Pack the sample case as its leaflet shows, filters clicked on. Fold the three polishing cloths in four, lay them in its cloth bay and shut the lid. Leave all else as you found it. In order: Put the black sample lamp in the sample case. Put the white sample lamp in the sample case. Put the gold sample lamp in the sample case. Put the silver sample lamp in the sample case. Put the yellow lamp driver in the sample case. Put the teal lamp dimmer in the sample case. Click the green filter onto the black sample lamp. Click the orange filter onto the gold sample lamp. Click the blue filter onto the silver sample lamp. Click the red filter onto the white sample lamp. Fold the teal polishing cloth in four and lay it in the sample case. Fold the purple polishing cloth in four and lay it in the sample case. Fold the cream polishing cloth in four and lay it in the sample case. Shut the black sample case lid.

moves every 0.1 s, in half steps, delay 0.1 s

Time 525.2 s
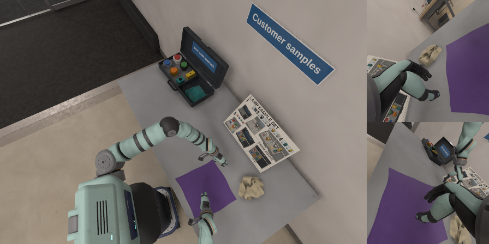C564 R522775263497600509508491599038t513514605i518564606m503565606e508745166 L552777313504600498415504553036t513485605i518437605m504436605e483680332

R462514516496470498500 L513510451500530500500e522530462
R462518516496470498500 L511514451500530500500e522538464
R464518516496470498500 L513514451502530500500e520542466
R466518515498470498500 L513516457502530500500e517548470
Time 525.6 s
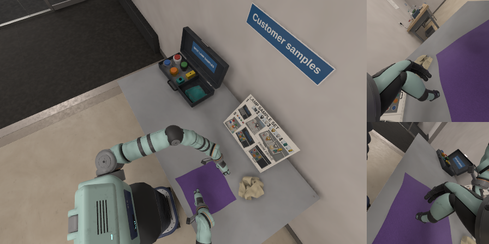C564 R514780267498600505485494599038t513514605i518564606m503565606e508745170 L556780302503600498430503571036t513485605i518437605m504436605e488686324

R468522513498470498500 L508522463500530502500e513556473
R475526511496470498500 L507524469500530502500e510564477
R479528510496470498500 L505526476500528500500e506566481
R485532504496476498500 L501528486500524500500e501566486
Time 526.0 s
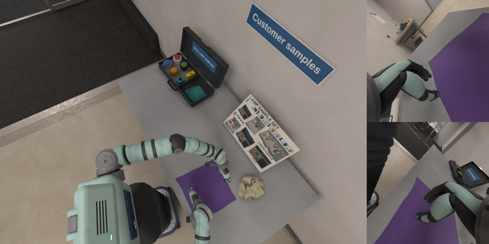C564 R509786269498600503463497593038t513514605i518564606m503565606e508747176 L558786295501600498448502585036t513485605i518437605m504436605e490699319

R492530503498482498500 L499526492500518500500e499564490
R496526502 L496526498500510498500e499552494
R498520500 L496520500e496538496
R498512498498500500500 L496510500500500500500e496526498
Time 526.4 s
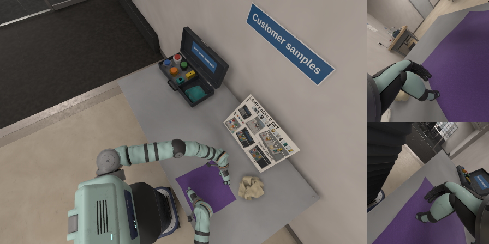C564 R508792269499600502456498590038t513514605i518564606m503565606e507749178 L558793294501600498456502590036t513485605i518437605m504436605e489709317

hold
hold
R498496500
hold
hold
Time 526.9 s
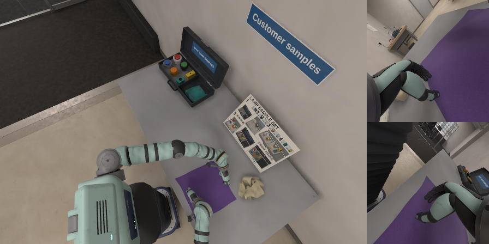C564 R508793269499600501455499590038t513514605i518564606m503565606e507749178 L558793294500600498455502590036t513485605i518437605m504436605e489710317

R498498500 L496496502
hold
R500498502 L496496502
hold
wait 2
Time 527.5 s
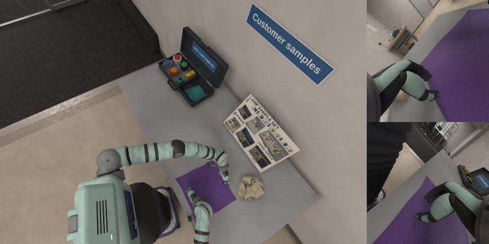C564 R508793269499600501455499590038t513514605i518564606m503565606e507749178 L558793294500600498455502590036t513485605i518437605m504436605e489710318

R496500500 L496500500
R496504498 L496504500
R498508498 L496508498
R498510500502500498500 L496510498
R498512500 L494510497
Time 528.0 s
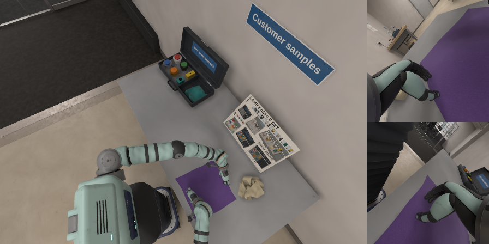C564 R508795269499600501455499590038t513514605i518564606m503565606e506751178 L558795294500600498455502590036t513485605i518437605m504436605e489713317

R498510500 L494510499e494524503
R496506500 L496506500e494522503
R498504500 L496502502e496514500
R498500500 L496500500e496510498
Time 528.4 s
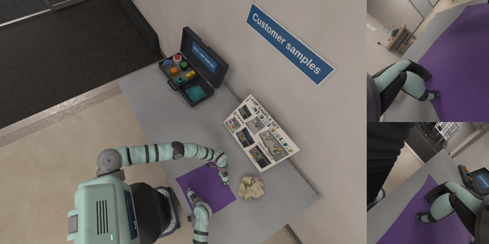C564 R508797269500600502455498589038t513514605i518564606m503565606e505752178 L558797294500600498455502589036t513485605i518437605m504436605e488715317

Le496510498
hold
hold
hold
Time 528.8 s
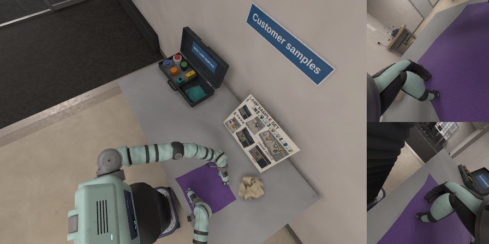C564 R508797269500600502455498590038t513514605i518564606m503565606e505752178 L558798294501600498455502589036t513485605i518437605m504436605e488716318

R498500500t500501499 L496498500
L496500500
R498502500t499501499 L496502500
hold
Rm500499500
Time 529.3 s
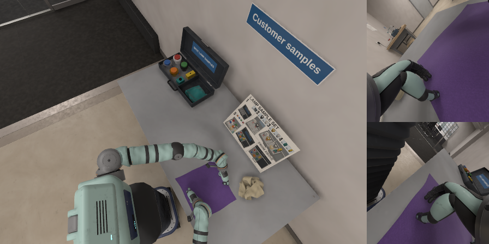C564 R508798269500600502455498590038t513514604i518564606m503564606e505752178 L558798294500600499455501590036t512485605i518437605m504436605e488717317

R498502500t500503501i500498500m500498500
Rt500505500i500495499m500498499 L496502500500500498500t501493499i500504499m500502499
Rt501512499i500491499m500496499 L496500500t501487498i500508499m500504499
Rt502518496i500488497m500494498 Lt501482496i500511498m500506499
